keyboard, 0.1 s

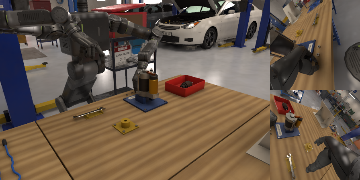R -198 230 872, 0 100 0, 97 0 -23, 92, tips 15 -7 124, 24 100 125, 6 100 125, -10 40 66, -22 39 59. L 4 497 1177, 0 100 -1, 33 1 94, 1, tips 15 -35 124, 16 -58 126, 6 -44 69, -10 -40 61, -21 -40 55. Base. Camera 1312, -1 39 92, 100 2 0

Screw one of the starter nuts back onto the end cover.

L> x1
